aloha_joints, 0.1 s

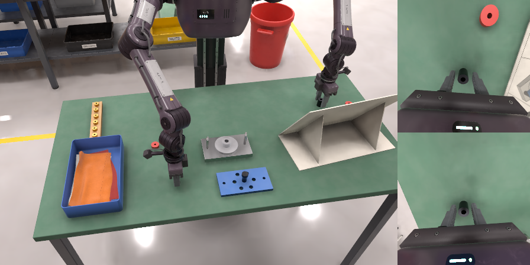R joints 83 12 -124 49 -57 17 38, 597 -160 887, 0 0 -100, -99 -11 0, 36. L joints 85 111 -129 113 -49 -14 7, 194 485 887, 0 0 -100, 98 20 0, 41. Torso joints 861. Base. Camera 1329 -88 1872, -70 1 -72, 3 100 -1
[1.492, 1.944, -2.247, 1.970, -0.855, -0.245, 0.124, 0.37, 1.442, 0.204, -2.171, 0.855, -0.991, 0.294, 0.669, 0.33, 0.861, 0.000, 0.000, 0.000]

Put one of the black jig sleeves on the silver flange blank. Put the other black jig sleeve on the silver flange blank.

[1.492, 1.943, -2.246, 1.969, -0.856, -0.244, 0.126, 0.05, 1.439, 0.198, -2.172, 0.845, -0.993, 0.298, 0.667, 0.03, 0.861, 0.000, 0.000, -0.001]
